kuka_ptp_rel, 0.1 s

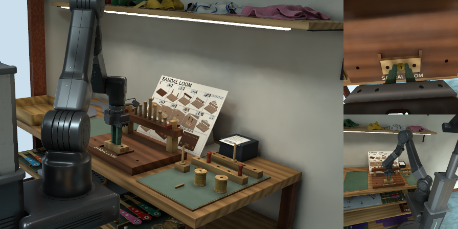R joints -43 40 100 1 40 43, 420 254 68, 0 1 -100, 0 -100 -1, 21. Torso joints 480. Base. Camera -524 -1056 626, 66 70 -26, 73 -68 5

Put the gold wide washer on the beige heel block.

GRIP(31.5)
